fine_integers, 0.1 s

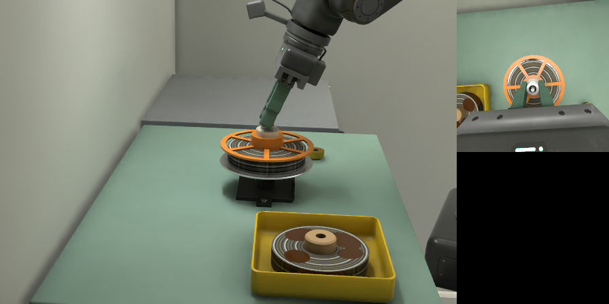R 421 209 127, 35 14 -92, 37 -93 0, 21. Camera 45 1160 441, 40 -85 -34, -90 -43 2
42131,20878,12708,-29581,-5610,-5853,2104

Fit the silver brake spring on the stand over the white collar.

42144,20921,12682,-29565,-5590,-5826,5005
